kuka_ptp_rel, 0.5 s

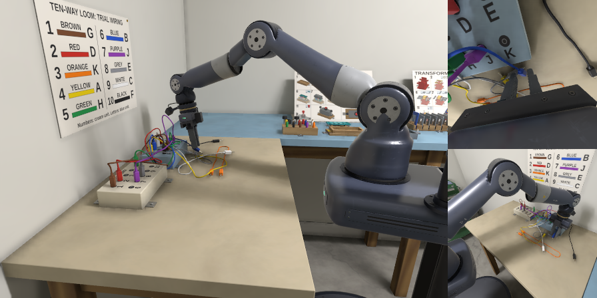R joints 12 69 40 0 84 -24, 638 -121 37, -21 4 -98, 20 -98 -8, 24. Torso joints 534. Base. Camera 193 771 349, 33 -89 -32, -94 -35 -1

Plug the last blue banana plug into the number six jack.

PTP_REL {A1 0.08, A2 -0.26, A3 0.99, A4 0.15, A5 -1.26, A6 -0.19}
GRIP(0.0)
